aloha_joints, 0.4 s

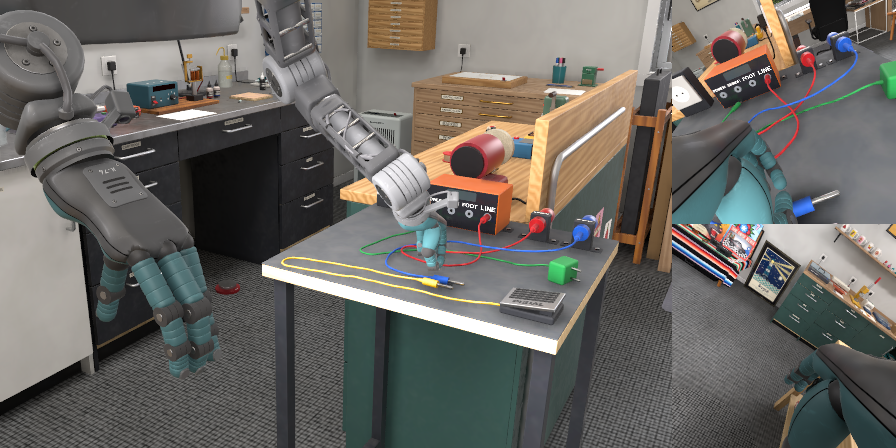R joints -6 89 -29 144 22 -57 76, 359 -288 248, 0 0 -100, 100 0 0, 96, tips 15 -12 123, 21 106 124, 4 106 125, -13 107 122. L joints -31 37 -11 110 -9 -88 137, 254 448 23, 18 6 -98, 27 -96 -1, 0, tips 18 -37 106, 19 -57 108, 7 -43 74, -10 -40 66. Torso joints 602. Base. Camera 760 -609 508, -54 78 -33, 82 58 1
[-0.548, 0.645, -0.189, 1.923, -0.166, -1.544, 2.399, 0.00, 0.018, -0.037, 0.106, 0.019, -0.057, 0.108, 0.007, -0.043, 0.074, -0.010, -0.040, 0.066, -0.099, 1.545, -0.513, 2.511, 0.378, -0.993, 1.334, 1.00, 0.015, -0.012, 0.123, 0.021, 0.106, 0.124, 0.004, 0.106, 0.125, -0.013, 0.107, 0.122, 0.602, 0.000, 0.000, 0.000]

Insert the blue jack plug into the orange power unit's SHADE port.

[-0.563, 0.670, -0.212, 1.929, -0.185, -1.493, 2.371, 0.00, 0.018, -0.036, 0.107, 0.019, -0.057, 0.108, 0.007, -0.043, 0.074, -0.010, -0.040, 0.066, -0.099, 1.545, -0.512, 2.511, 0.378, -0.993, 1.334, 1.00, 0.015, -0.012, 0.123, 0.021, 0.106, 0.124, 0.004, 0.106, 0.125, -0.013, 0.107, 0.122, 0.602, 0.000, 0.000, 0.000]
